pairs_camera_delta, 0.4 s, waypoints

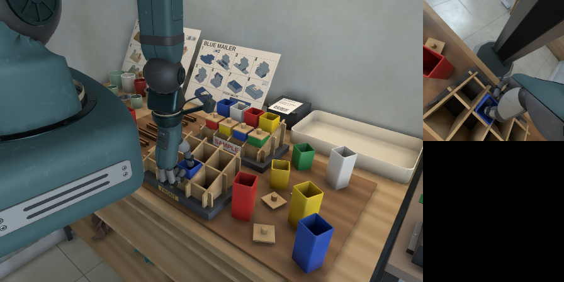R -57 60 704, 36 42 83, -48 85 -22, 15, tips 15 38 124, 24 66 100, 3 69 106. Base. Camera 498, 0 -86 -51

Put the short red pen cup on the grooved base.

position x=-33 y=-60 z=+17 rotation rx=+0.1 ry=+0.4 rz=+0.3 grip=+1 thumb thumb_x=+0 thumb_y=+0 thumb_z=+0 index index_x=+0 index_y=+0 index_z=+0 middle middle_x=+0 middle_y=+0 middle_z=+0
